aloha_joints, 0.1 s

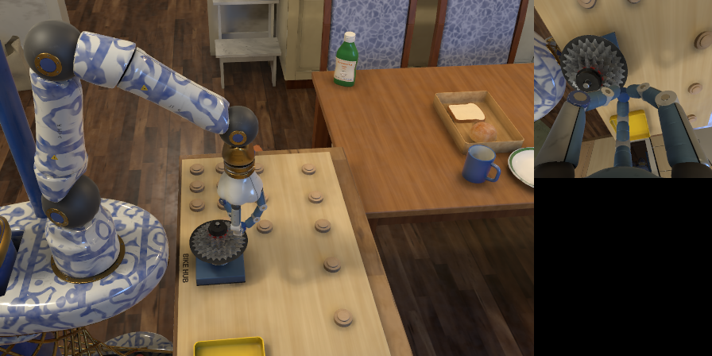R joints 22 3 17 121 -1 56 42, 400 -35 172, 1 -1 -100, 68 -73 1, 12, tips 0 -13 146, 12 7 146, -13 7 145. Torso joints 528. Base. Camera 353 -826 995, 9 75 -66, 99 -11 1
[0.386, 0.045, 0.294, 2.120, -0.021, 0.970, 0.737, 0.08, 0.000, -0.013, 0.146, 0.012, 0.007, 0.146, -0.013, 0.007, 0.145, 0.528, 0.000, 0.000, 0.000]

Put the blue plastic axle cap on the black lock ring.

[0.375, -0.075, 0.304, 2.205, 0.027, 1.011, 0.590, 0.00, 0.000, 0.002, 0.137, -0.007, -0.003, 0.133, 0.006, -0.003, 0.133, 0.528, 0.000, 0.000, 0.000]
